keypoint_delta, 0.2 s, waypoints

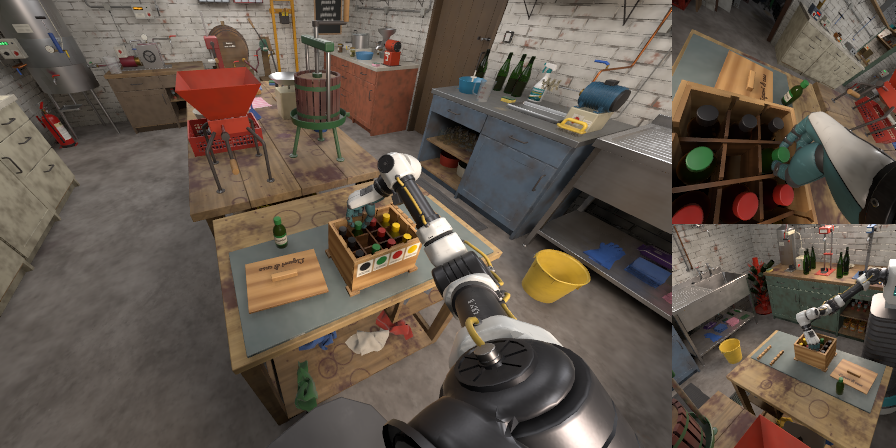R 77 521 575, -1 100 0, -100 -1 10, 9, tips 16 30 124, 15 63 125, 7 45 63, -10 43 56, -22 42 51. Base. Head -35 40. Camera 663, 1 67 74, 100 -2 0

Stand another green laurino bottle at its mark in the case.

R500502499491500502510500500t501516495i503485495m500500500r500500500l500500500 B500500500
